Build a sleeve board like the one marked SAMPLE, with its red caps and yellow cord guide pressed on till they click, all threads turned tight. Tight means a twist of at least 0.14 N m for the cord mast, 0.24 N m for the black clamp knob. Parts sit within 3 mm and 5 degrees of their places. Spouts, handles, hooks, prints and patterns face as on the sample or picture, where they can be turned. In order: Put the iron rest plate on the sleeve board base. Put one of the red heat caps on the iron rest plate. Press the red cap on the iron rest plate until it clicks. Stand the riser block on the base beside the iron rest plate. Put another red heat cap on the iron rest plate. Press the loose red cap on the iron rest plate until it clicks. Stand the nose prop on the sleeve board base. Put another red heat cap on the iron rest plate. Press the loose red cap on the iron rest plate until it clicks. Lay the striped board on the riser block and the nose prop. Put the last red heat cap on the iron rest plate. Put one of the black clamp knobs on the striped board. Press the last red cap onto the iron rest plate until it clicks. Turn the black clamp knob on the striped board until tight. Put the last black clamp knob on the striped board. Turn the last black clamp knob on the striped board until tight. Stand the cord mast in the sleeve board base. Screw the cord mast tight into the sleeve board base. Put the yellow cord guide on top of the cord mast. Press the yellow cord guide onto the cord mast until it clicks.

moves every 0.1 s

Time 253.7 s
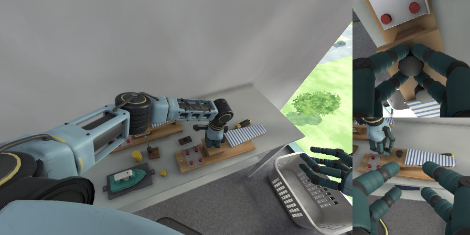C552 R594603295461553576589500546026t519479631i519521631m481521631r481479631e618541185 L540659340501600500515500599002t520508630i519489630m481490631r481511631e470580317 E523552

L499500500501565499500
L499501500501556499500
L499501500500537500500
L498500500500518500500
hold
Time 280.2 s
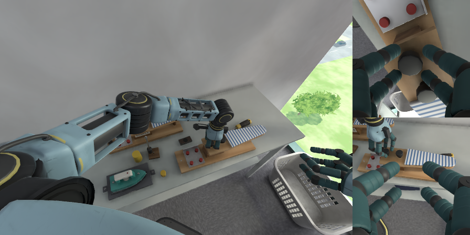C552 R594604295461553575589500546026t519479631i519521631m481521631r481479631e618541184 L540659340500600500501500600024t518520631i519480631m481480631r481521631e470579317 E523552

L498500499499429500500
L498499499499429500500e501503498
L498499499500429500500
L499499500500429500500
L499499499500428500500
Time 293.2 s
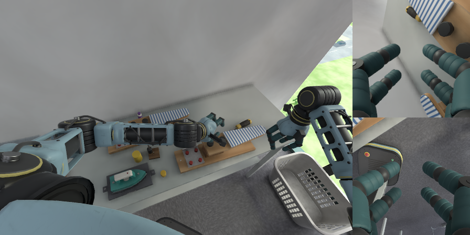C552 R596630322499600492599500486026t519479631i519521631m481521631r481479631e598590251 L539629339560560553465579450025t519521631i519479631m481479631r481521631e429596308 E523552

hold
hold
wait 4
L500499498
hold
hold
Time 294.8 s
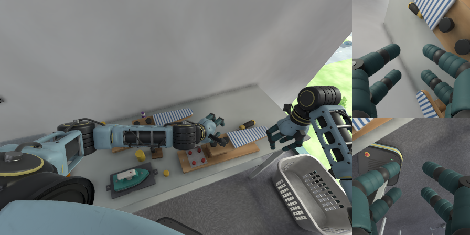C552 R595630322498600492599501486026t519479631i519521631m481521631r481479631e597590250 L538629339561557554471580448025t519521631i519479631m481479631r481521631e428597307 E523552

B481537543
B476546553
B472553561
B469557566
B467560569
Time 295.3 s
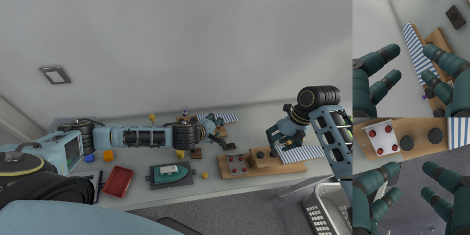C552 R595630322499600491599500486026t519479631i519521631m481521631r481479631e598590250 L539629339562557554471580448025t519521631i519479631m481479631r481521631e429597306 E523552

B467560569
B469557567
B472552562
B475546554
B480538544
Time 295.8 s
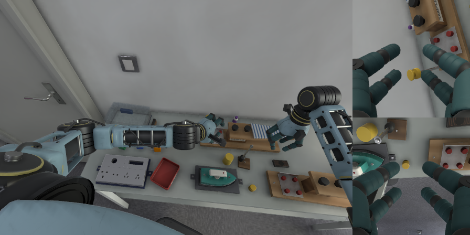C552 R597629322499600491599499486026t519479631i519521631m481521631r481479631e603590249 L540629339562557554471580448025t519521631i519479631m481479631r481521631e434597307 E523552

B485528532
B491517520
hold
hold
hold
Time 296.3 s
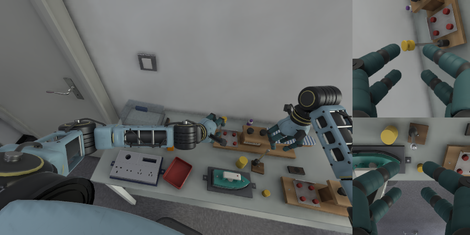C552 R597629323499600492599500486026t519479631i519521631m481521631r481479631e599589252 L541629339562557554471580448025t519521631i519479631m481479631r481521631e431597307 E523552

hold
hold
hold
hold
hold
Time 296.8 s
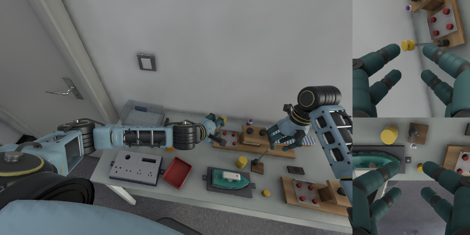C552 R596629322499600492599500486026t519479631i519521631m481521631r481479631e599590251 L540629339562557554471580448025t519521631i519479631m481479631r481521631e430597307 E523552

hold
hold
hold
hold
R499502498
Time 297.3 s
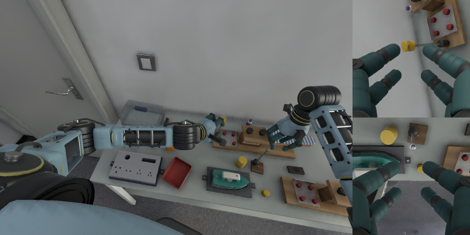C552 R596630322499600492599500486026t519479631i519521631m481521631r481479631e598590251 L540629339562557554471580448025t519521631i519479631m481479631r481521631e429597307 E523552

R501507497
R502518496
R503526495
R502531495
R501530496500501500500
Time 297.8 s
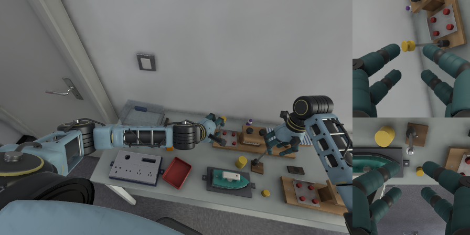C552 R597639321499600491599500486026t519479631i519521631m481521631r481479631e598592249 L540629339562557554471580448025t519521631i519479631m481479631r481521631e429597307 E523552

R500523497
R500515498
hold
R499502499
hold
hold
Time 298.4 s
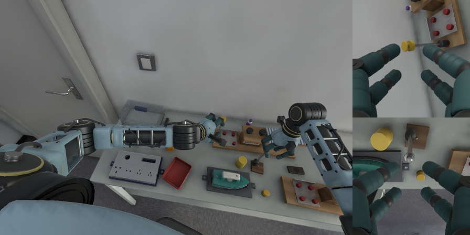C552 R597644321499600491599500485026t519479631i519521631m481521631r481479631e597594249 L540629339562557554471580448025t519521631i519479631m481479631r481521631e429597307 E523552

hold
R499504500
R499510500
R498517500
R498520500
R498518500
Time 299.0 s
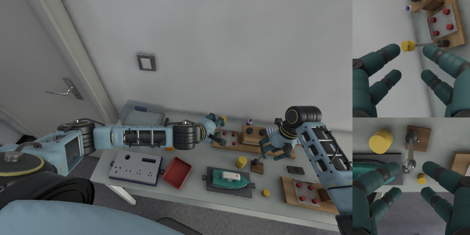C552 R597649321499600491599500485026t519479631i519521631m481521631r481479631e595595249 L540629339562557554471580448025t519521631i519479631m481479631r481521631e429597307 E523552

R499514499t500505500i500495500m500495500r500505500
R499508499
R500504499t500505500i500495500m500495500r500505500
R500501499t500505500i500494500m500495500r500505500
Rt500505500i500495500m500495500r500505500
